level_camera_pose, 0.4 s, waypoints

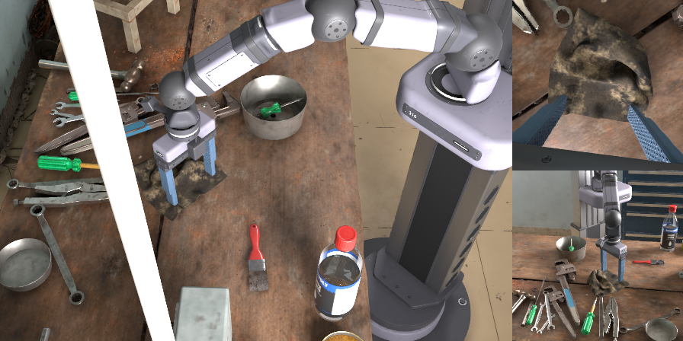R -144 1075 846, 1 100 -1, 69 0 73, 100. Camera 1104, 0 77 63, 100 0 0
R464769462501600499569500573100

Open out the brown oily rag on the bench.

R467772461500600500564500577104
